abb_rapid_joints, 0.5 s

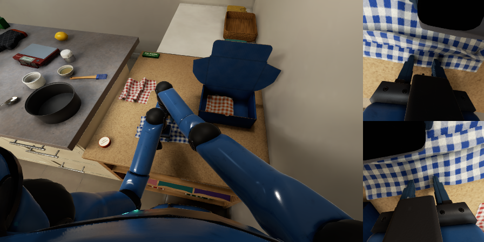R joints -35 54 30 1 -85 -143, 584 145 14, -4 0 -100, 4 100 0, 44. L joints -10 5 111 -1 -108 8, 470 148 15, 12 -1 -99, -3 -100 0, 44. Torso joints 629. Base. Head 7 56. Camera 100 8 742, 55 7 -83, 12 -99 0
T_ROB_R: MoveAbsJ [-35.1,53.6,30.3,1.4,-85.5,-142.9], vmax, fine, tool0;
T_ROB_R: g_MoveTo 44.3;
T_ROB_L: MoveAbsJ [-10.4,4.7,110.6,-0.9,-108.4,8.3], vmax, fine, tool0;
T_ROB_L: g_MoveTo 44.0;
Set_torso [628.6];
Set_base [0.0,0.0,0.0];
Set_head [6.8,56.1];

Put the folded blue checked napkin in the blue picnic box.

T_ROB_R: MoveAbsJ [-35.0,53.6,29.8,1.7,-84.9,-143.3], vmax, fine, tool0;
T_ROB_R: g_MoveTo 34.3;
T_ROB_L: MoveAbsJ [-10.4,4.9,110.0,-0.9,-108.3,8.2], vmax, fine, tool0;
T_ROB_L: g_MoveTo 34.0;
Set_base [-0.1,-0.2,0.0];
